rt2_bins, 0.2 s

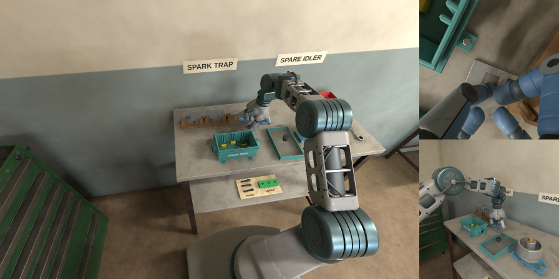R 615 -170 18, 15 14 -98, 96 -27 10, 1, tips 0 1 158, 20 0 125, 0 21 124, -21 0 125. Base. Camera 16 148 650, 65 -13 -75, -20 -98 0

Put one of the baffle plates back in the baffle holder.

0 130 113 128 128 128 128 246 128 127 128 128 128 128 128 128 128 128 128 128 128 128 128
